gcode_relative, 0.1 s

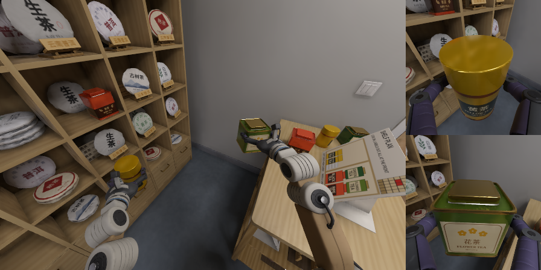R 558 -225 1145, 96 12 -26, 13 -99 1, 96, tips 0 -57 146, 0 56 147. L 434 294 1038, 90 28 -34, 29 -96 0, 75, tips 0 51 146, 0 -41 146. Base. Head 0 38. Camera 101 -1 1495, 79 0 -62, 0 -100 0

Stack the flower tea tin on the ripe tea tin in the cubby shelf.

T1 G91 G1 X-3.0 Y17.4 Z8.9 A-0.1 B-0.3 C2.4 S81.0
T2 G91 G1 X0.4 Y-0.7 Z0.0 A0.1 B0.2 C-0.4 S60.6
